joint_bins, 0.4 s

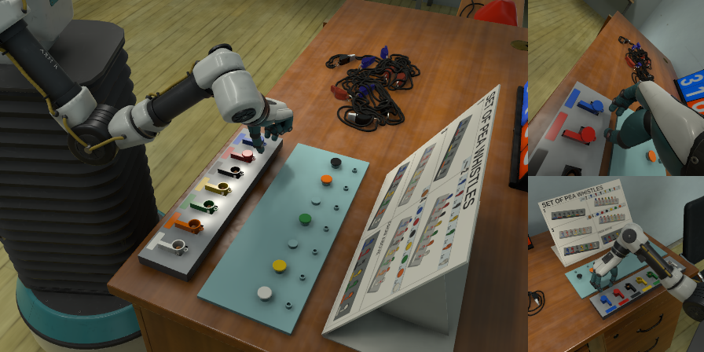R joints 29 5 103 44 -100 -46, 521 -133 62, 5 11 -99, 44 89 12, 29, tips 15 24 125, 24 68 126, 6 68 125, -10 40 66, -21 39 59. Torso joints 281. Camera 570 -971 701, -5 75 -66, 100 7 0

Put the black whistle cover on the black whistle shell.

166 119 66 97 159 138 74 128 129 128 128 128 128 128 128 128 128 128 128 128 128 128 128
